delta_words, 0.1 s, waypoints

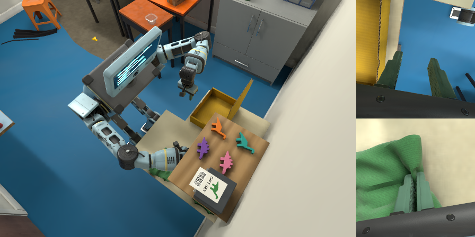R -72 1152 353, -52 80 29, 56 7 82, 6. L 23 1035 693, 0 100 0, -80 0 59, 40. Base. Camera 1936, -3 89 46, 100 3 0

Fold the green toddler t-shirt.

R left 22 up 31 tipaway 0 close 1 L right 0
